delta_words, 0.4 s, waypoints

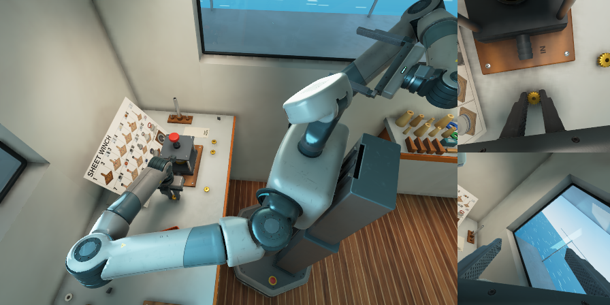R 344 377 607, -71 8 70, 48 -67 57, 128. L -250 948 412, 0 100 1, 99 0 -10, 24. Base. Camera 1783, 0 82 57, 100 0 0

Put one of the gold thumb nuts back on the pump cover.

R right 0 L left 2 up 42 away 6 ccw 11 close 24 B500500500
